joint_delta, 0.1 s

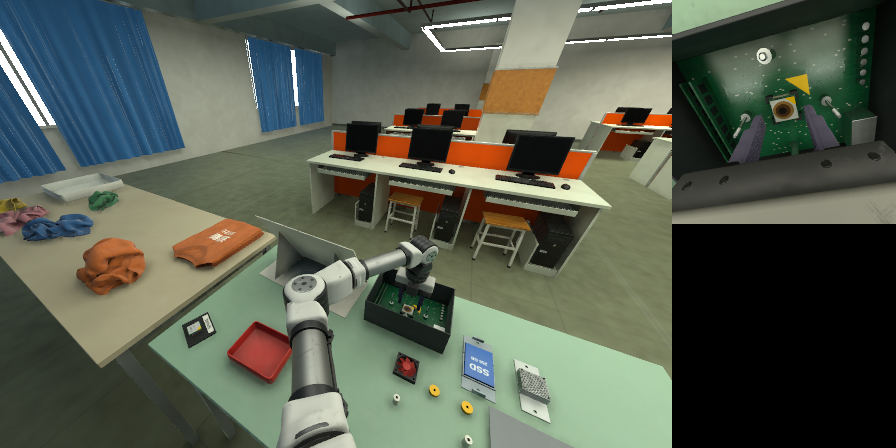R joints -27 82 89 82 98 90 -36, 808 -146 58, 0 0 -100, -33 -95 0, 50. Torso joints 654. Base. Camera 259 15 670, 85 14 -51, 16 -99 0

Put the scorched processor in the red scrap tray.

R500499501500501499500500 B500500500
